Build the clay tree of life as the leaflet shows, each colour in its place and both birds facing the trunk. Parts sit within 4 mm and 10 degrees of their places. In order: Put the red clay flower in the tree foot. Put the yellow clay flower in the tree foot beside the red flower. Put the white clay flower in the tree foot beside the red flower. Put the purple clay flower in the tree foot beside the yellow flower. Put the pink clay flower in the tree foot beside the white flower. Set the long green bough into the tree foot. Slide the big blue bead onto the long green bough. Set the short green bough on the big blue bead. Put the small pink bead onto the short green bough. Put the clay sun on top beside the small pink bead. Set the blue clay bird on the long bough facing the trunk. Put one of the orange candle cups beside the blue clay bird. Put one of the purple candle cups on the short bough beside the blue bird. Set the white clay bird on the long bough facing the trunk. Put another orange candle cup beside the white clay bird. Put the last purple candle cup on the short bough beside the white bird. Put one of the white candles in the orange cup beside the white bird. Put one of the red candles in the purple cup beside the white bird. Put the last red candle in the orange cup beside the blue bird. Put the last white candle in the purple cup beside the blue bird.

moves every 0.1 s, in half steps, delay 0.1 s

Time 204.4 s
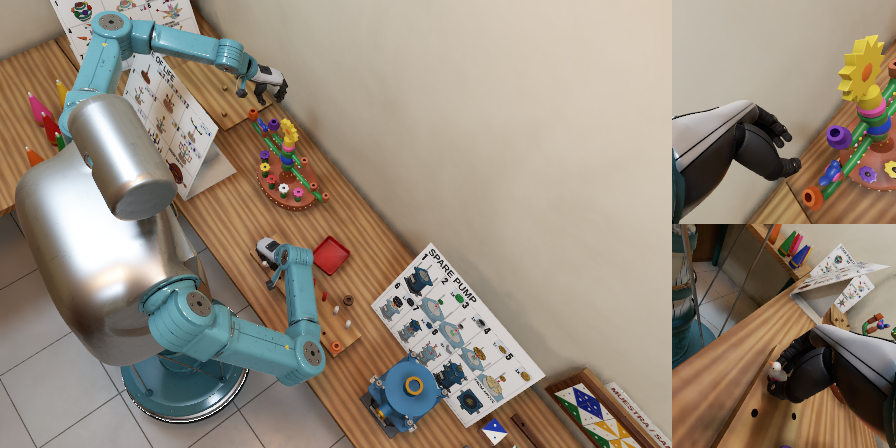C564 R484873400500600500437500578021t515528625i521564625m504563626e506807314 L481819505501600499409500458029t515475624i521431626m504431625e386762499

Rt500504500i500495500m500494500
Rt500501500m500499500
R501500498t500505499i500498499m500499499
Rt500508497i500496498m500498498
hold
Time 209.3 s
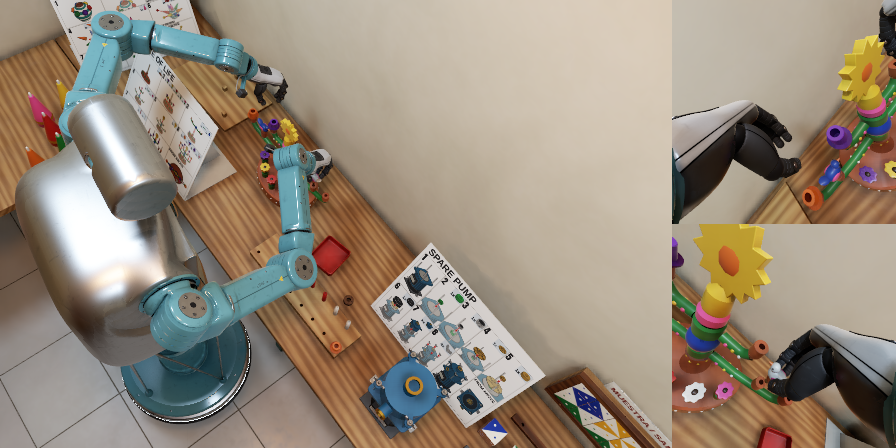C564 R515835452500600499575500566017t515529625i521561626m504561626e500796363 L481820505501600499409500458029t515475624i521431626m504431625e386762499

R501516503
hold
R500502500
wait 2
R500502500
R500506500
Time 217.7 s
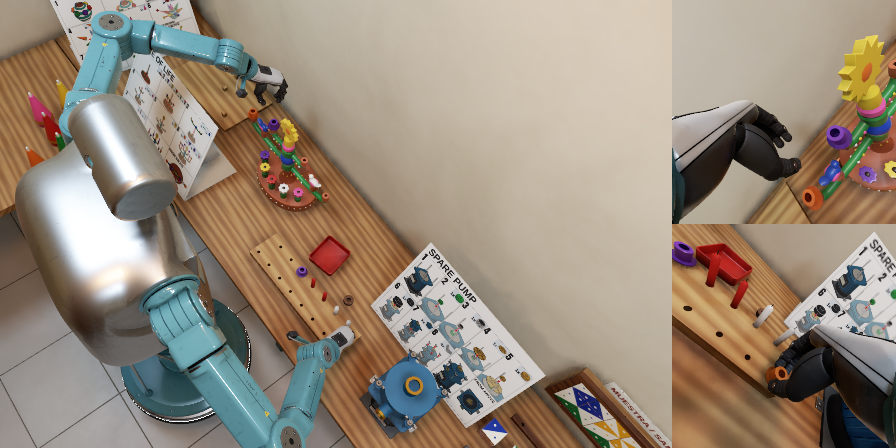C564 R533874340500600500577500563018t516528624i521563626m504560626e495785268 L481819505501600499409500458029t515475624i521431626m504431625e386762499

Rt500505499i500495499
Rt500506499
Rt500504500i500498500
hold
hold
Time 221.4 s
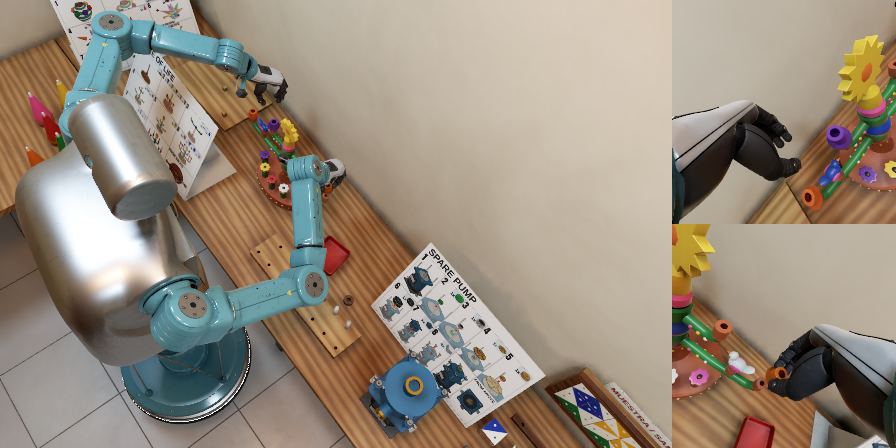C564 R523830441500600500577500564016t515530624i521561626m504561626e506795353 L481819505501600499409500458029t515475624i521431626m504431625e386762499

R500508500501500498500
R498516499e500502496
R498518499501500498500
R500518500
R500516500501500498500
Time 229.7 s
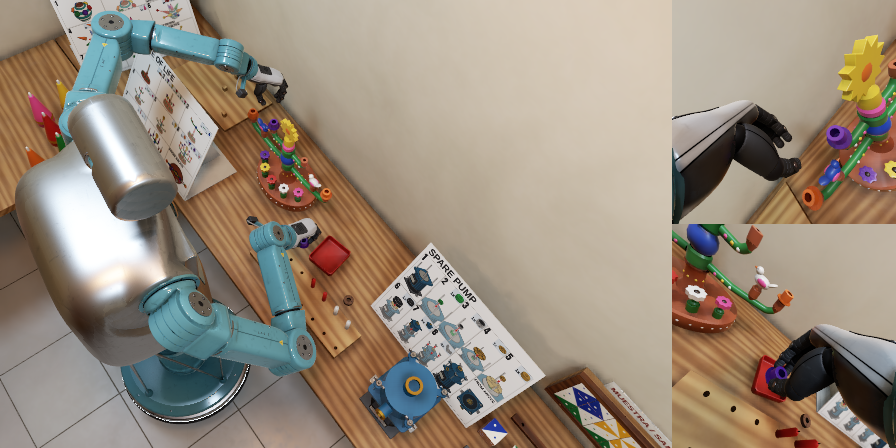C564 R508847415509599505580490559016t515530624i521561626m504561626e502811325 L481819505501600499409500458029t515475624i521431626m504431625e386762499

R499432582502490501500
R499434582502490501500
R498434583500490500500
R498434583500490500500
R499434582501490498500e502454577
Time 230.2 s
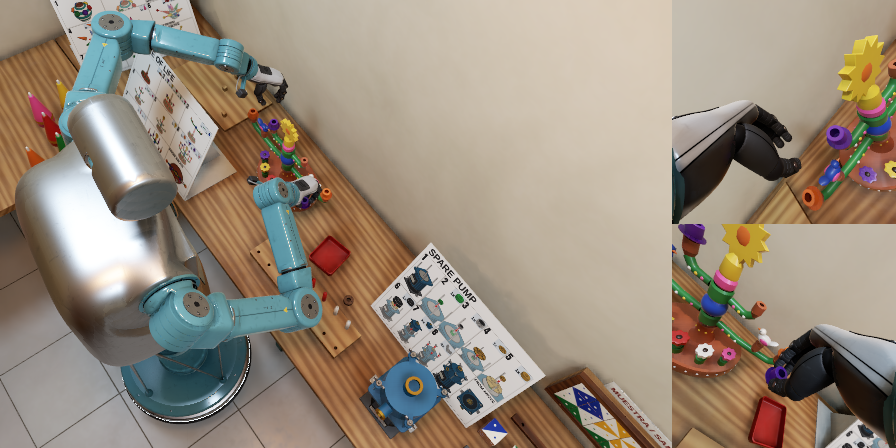C564 R507831436507600506575491566016t515530624i521561626m504561626e504803347 L481819505501600499409500458029t515475624i521431626m504431625e386762499

R499434582501490498500
R499434582500490500500
R497436581502490501500e495438570
R499444574503490499500e504422559
R500476554e506438536
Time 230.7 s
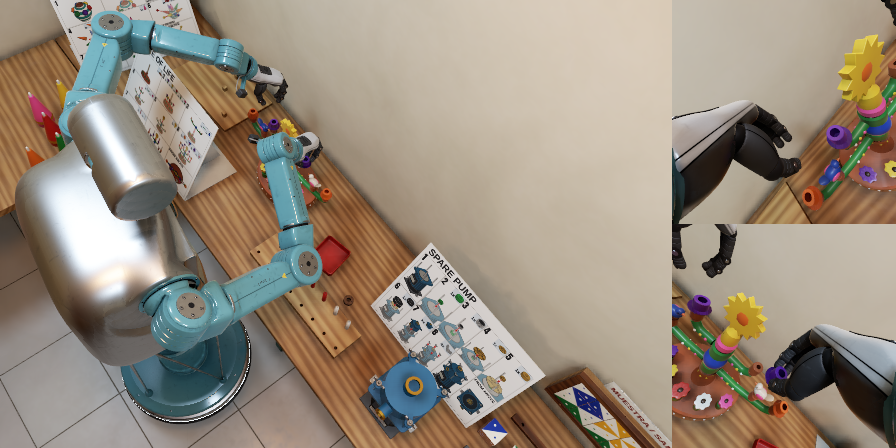C564 R507814457507600507568490572016t515530624i521561626m504561626e503786366 L481820505501600499409500458029t515475624i521431626m504431625e386762499

R501506529502496501500e504468517
R501516510502498501500e502490504
hold
R500500500
hold
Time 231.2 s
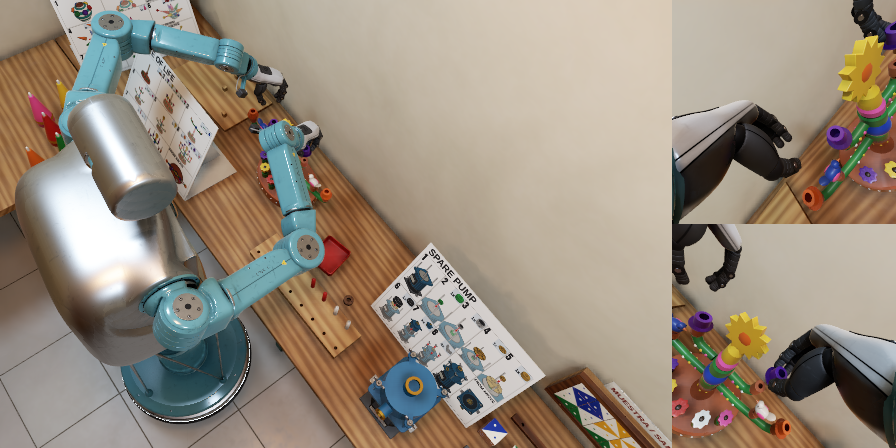C564 R507815461507599508567490573016t515530624i521561626m504561626e503782368 L481819505501600499409500458029t515475624i521431626m504431625e386762499

hold
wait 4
R500508500
R500516500e504498498
R499520497e507494497
R501518498e507494497
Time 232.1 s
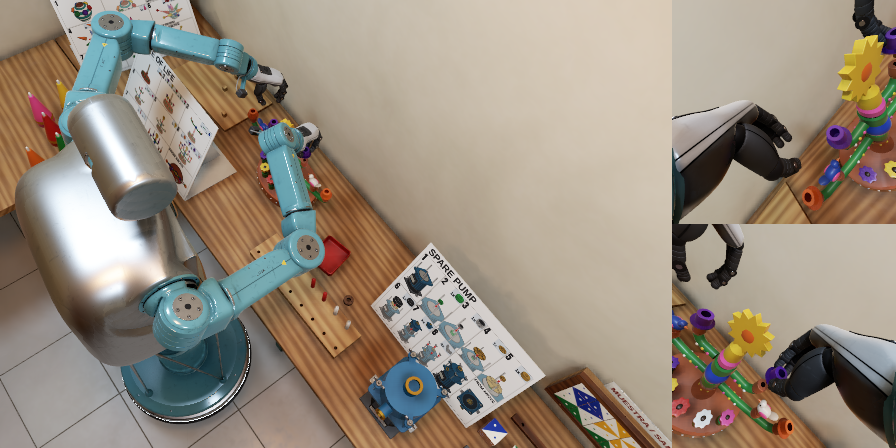C564 R507818461507599508567490573016t515530624i521561626m504561626e504782368 L481820505501600499409500458029t515475624i521431626m504431625e386762499

R500516500e504494498
R500512500e504494500
R500508500e504492500
R500508500e504492500
R500504500
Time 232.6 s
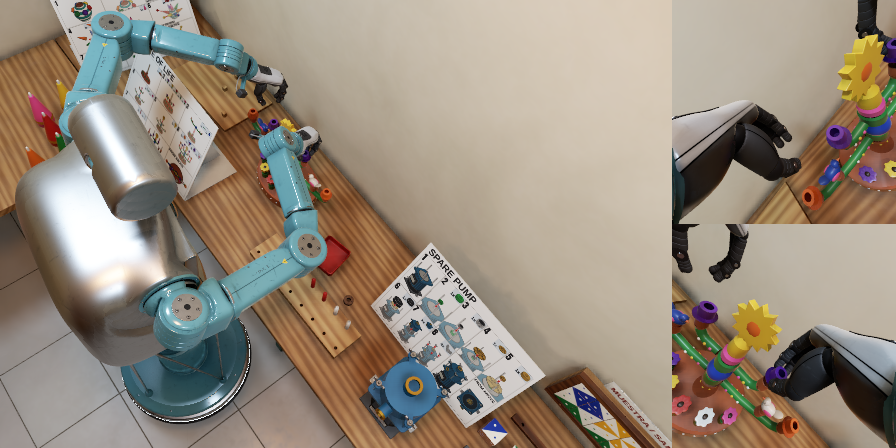C564 R507821461507599508567490573016t515530624i521561626m504561626e505780368 L481819505501600499409500458029t515475624i521431626m504431625e386762499

hold
hold
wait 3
R500508500
R500514500e502494501
R500514500e503488502
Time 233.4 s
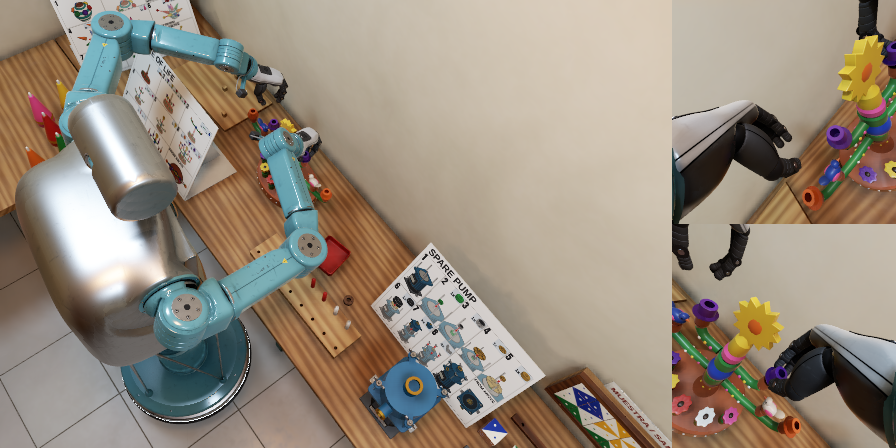C564 R507823461507599508567490573016t515530624i521561626m504561626e505780368 L481819505501600499409500458029t515475624i521431626m504431625e386762499

R500508500t500504499i499497499m500498499e503488502
R500504500t500501500i500499500m500499500
Rt500499500i500501500m500501500
Rt500499500i500502500m500502500
Rt500498500i500502500m500502500
Rt500498500i500503500m500503500
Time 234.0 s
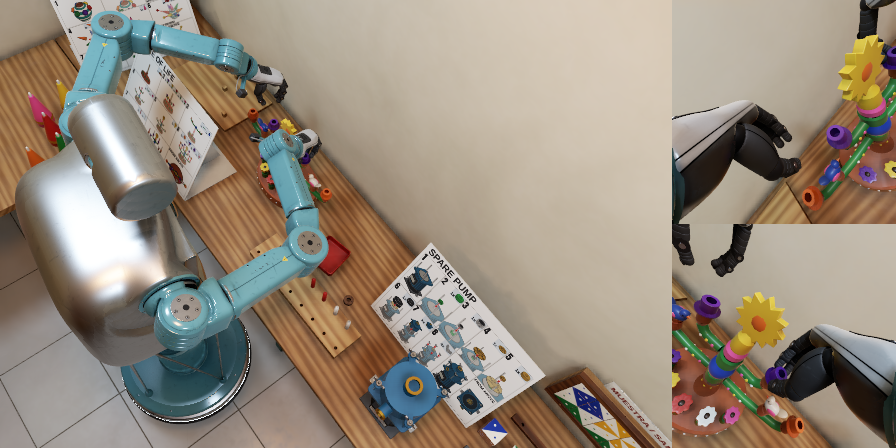C564 R507824461507599508567490573019t515528625i521563626m504562626e506778368 L481819505501600499409500458029t515475624i521431626m504431625e386762499

Rt500495500i500506500m500507500
Rt500497500m500506500
hold
Rm500501500
hold
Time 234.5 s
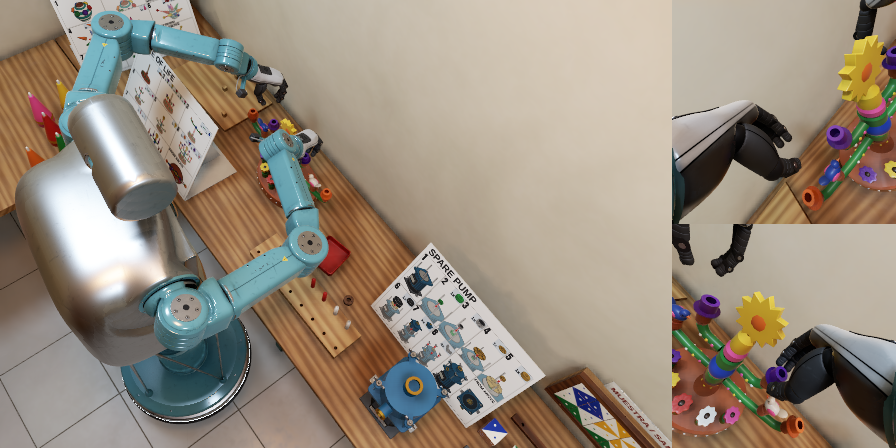C564 R507824461507599508567490573030t515524624i521569626m504569626e506778368 L481819505501600499409500458029t515475624i521431626m504431625e386762499

hold
R500480500e506478501
R501464494t500503500i500497500m500497500e514460500
R508468472t501505499i500496499m500498499
R517488447497500501500t500502500i500498500m500498500
R526512424m500499500
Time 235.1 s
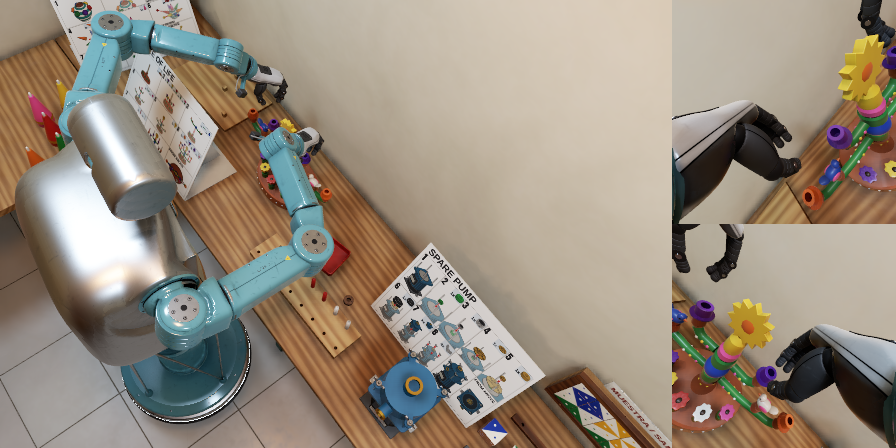C564 R508818455507599507567490573024t515528624i521566625m504567625e511773363 L481820505501600499409500458029t515475624i521431626m504431625e386762499

R530530413498500503500
R531538408e538516413
R529538407496500502500e531510411
R529538407496502502500e524512411
R531536408e518512410
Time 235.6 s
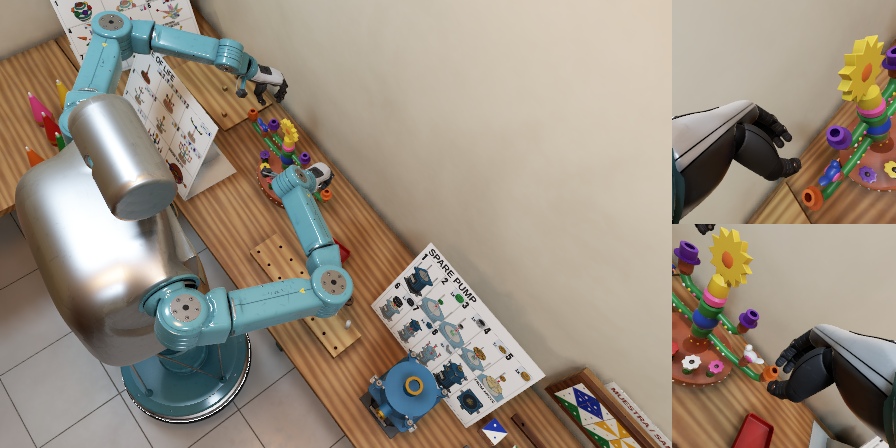C564 R517828428505600506568492573025t515527624i521566626m504566625e520778340 L481819505501600499409500458029t515475624i521431626m504431625e386762499

R532538407496500502500
R531538408
R529538407496500502500
R529538407
R529538407498500503500e492494410
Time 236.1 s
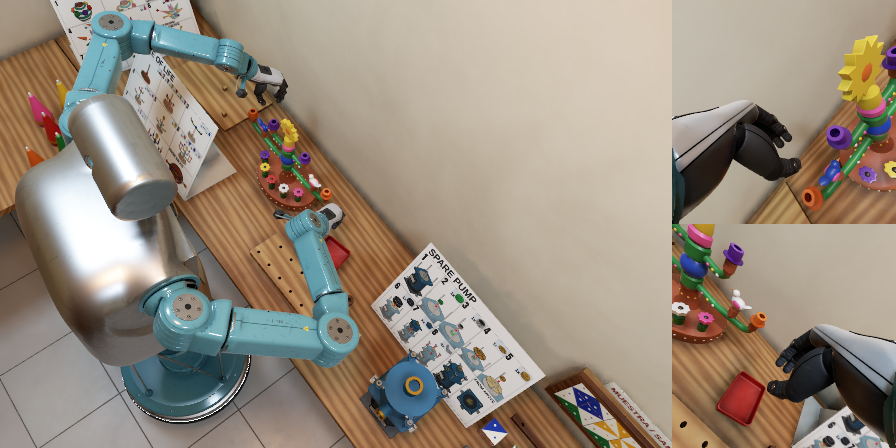C564 R526838403504600504568495573025t515527624i521566626m504566625e521780314 L481819505501600499409500458029t515475624i521431626m504431625e386762499

R531538408e487490414
R531536408499502502500e482490416
R529538407496502502500
R529538407
R531538408
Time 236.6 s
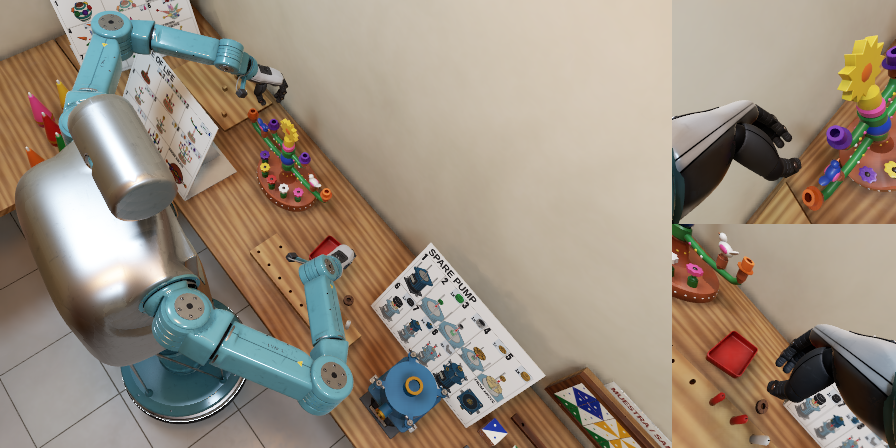C564 R534848379502600502569497573025t515527624i521566626m504566625e516778292 L481819505501600499409500458029t515475624i521431626m504431625e386762499

R531538408499500502500
R531538408498500503500
R529540412
R525542421497500501500
R517542449
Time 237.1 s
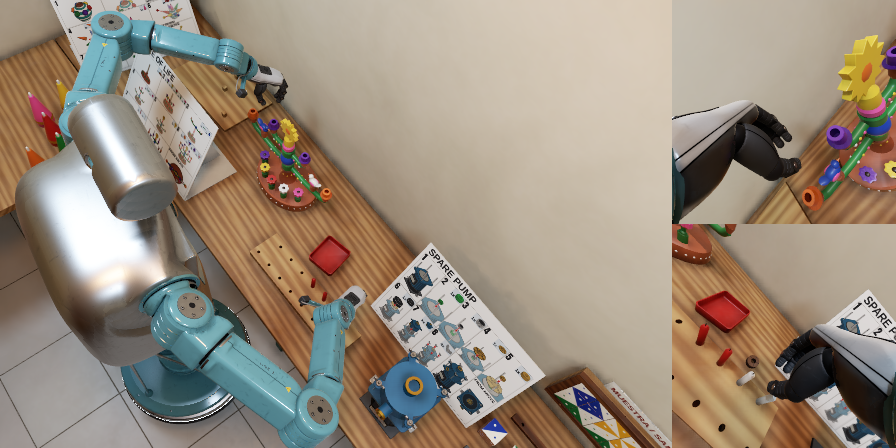C564 R541858358500600500568499573025t515527624i521566626m504566625e509774278 L481819505501600499409500458029t515475624i521431626m504431625e386762499

R508538476
R501524494
hold
hold
hold
hold
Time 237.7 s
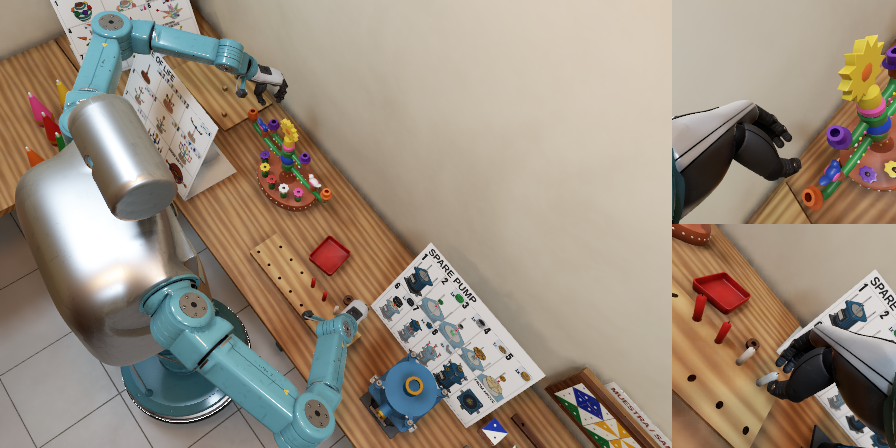C564 R542863354500600500568500573025t515527624i521566626m504566625e508776277 L481819505501600499409500458029t515475624i521431626m504431625e386762499

hold
R499500502
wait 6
R500510500499502502500e504500505
R500522500e505506510
R499532502e504514512
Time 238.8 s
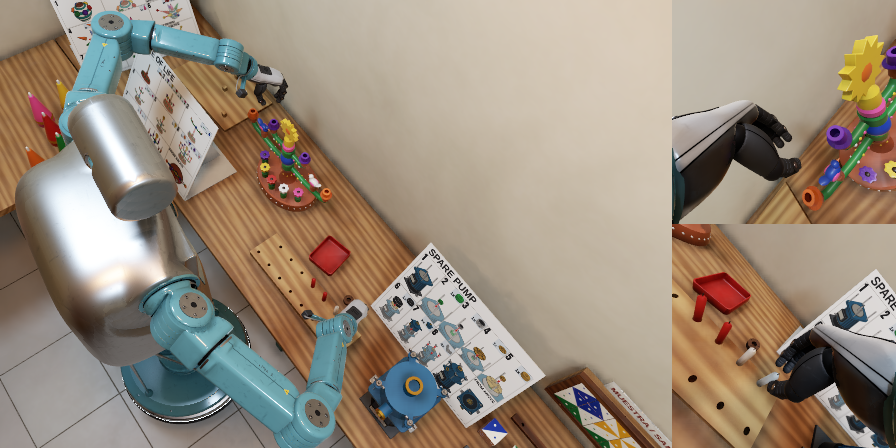C564 R542866355500600499569501572025t515527624i521566626m504566625e509777279 L481819505501600499409500458029t515475624i521431626m504431625e386762499

R497536501
R498534499
R500526500
R500514500
hold
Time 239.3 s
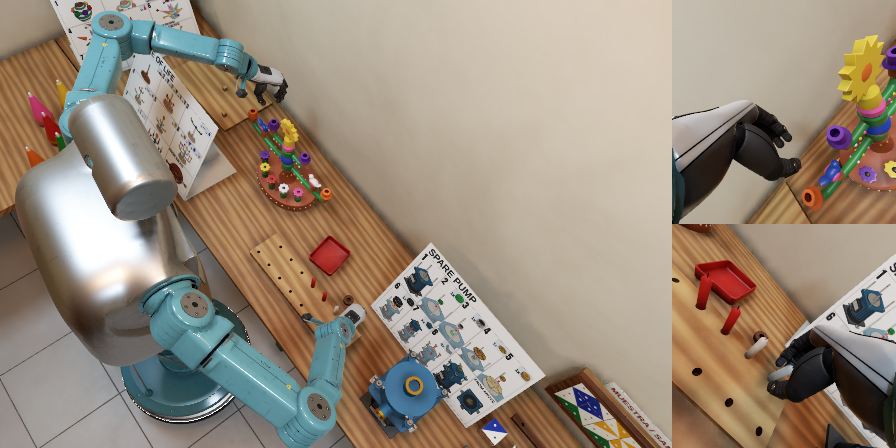C564 R541873355500600499569501572025t515527624i521566626m504566625e509781281 L481819505501600499409500458029t515475624i521431626m504431625e386762499

R500500500
Rt500503500i500496500m500497500
Rt500505500i500494500m500495500
Rt500505500i500494500m500495500
Rt500505500i500494500m500494500
Rt500505500i500494500m500494500
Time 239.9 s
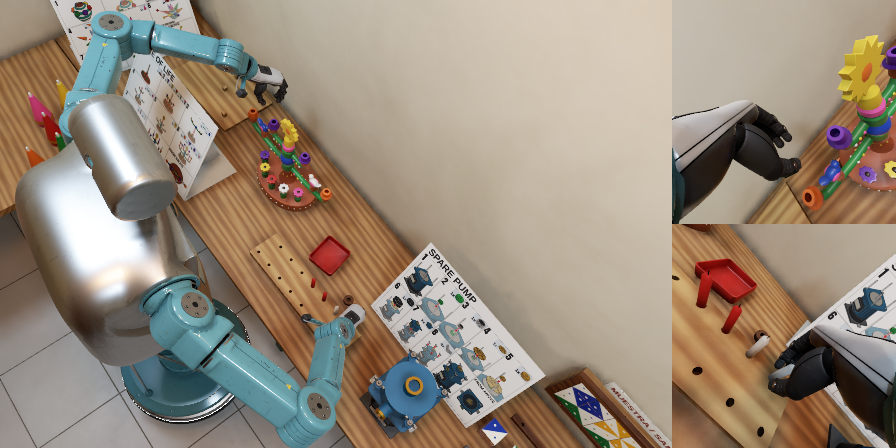C564 R541873355500600499569501572015t515532625i521561626m504562626e509781281 L481819505501600499409500458029t515475624i521431626m504431625e386762499

Rt500505500i500494500m500494500
Rt500505500i500493500m500494500
Rt500500499i500498499m500494499
Rt500503499i499496498m500499499
Rt501506498i499496498
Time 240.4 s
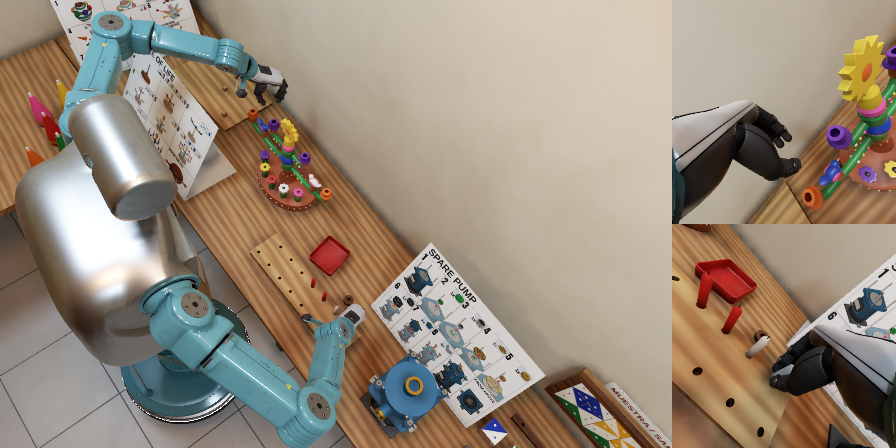C564 R541873355500600499569501572005t515534625i521555626m504553625e509781281 L481819505501600499409500458029t515475624i521431626m504431625e386762499

hold
hold
R500478500
R501454503
R498430515
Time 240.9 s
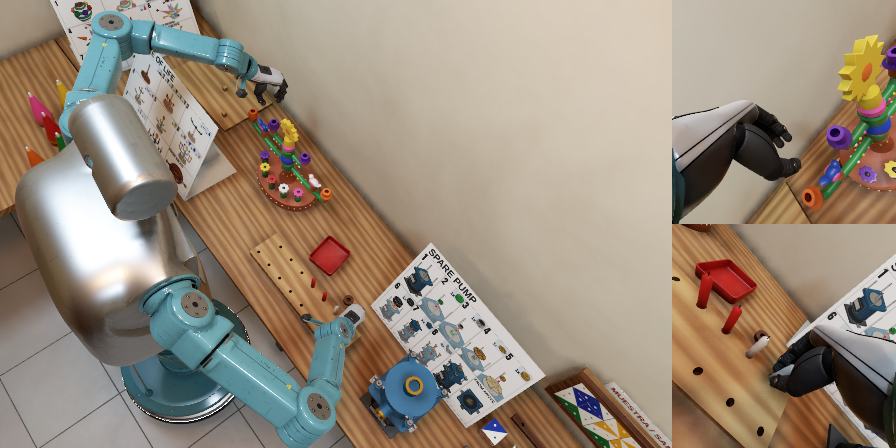C564 R541870355500600499569501572005t515535624i521555626m504555625e509778280 L481820505501600499409500458029t515475624i521431626m504431625e386762499

R493418531
R489424556
R486440580e528494538
R482452594e535502557
R480456596e534506566
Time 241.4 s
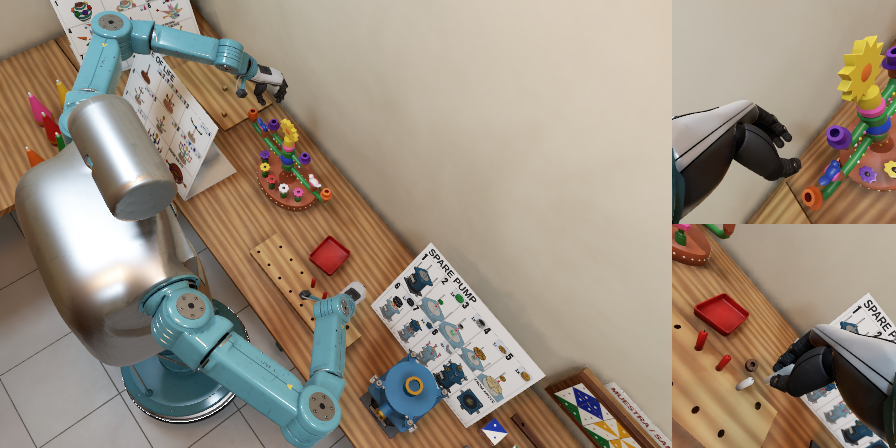C564 R539852369500600500569500572005t515535624i521555626m504555625e514775286 L481819505501600499409500458029t515475624i521431626m504431625e386762499

R480456596e532506569
R480454596502498501500e530504577
R482456594e526502580
R482458594e523498585
R480456596
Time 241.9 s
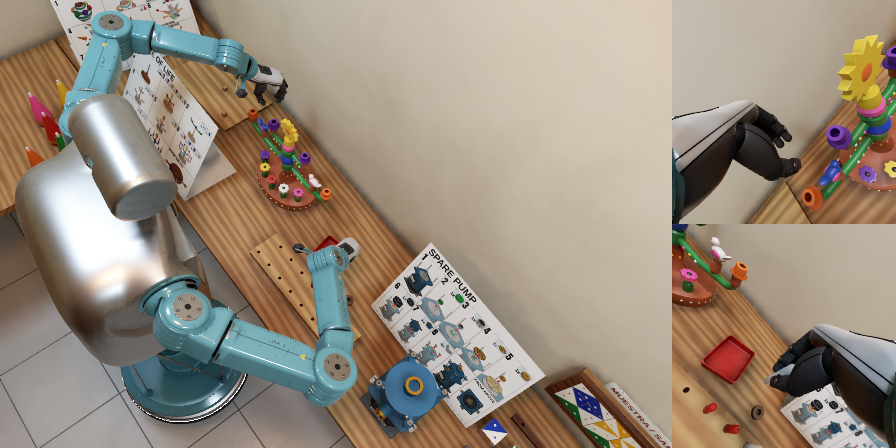C564 R533840394499600500568501573005t515535624i521555626m504555625e521775307 L481819505501600499409500458029t515475624i521431626m504431625e386762499

R480456596
R482456594
R482456594501500498500
R482456594e498480595
R480456596
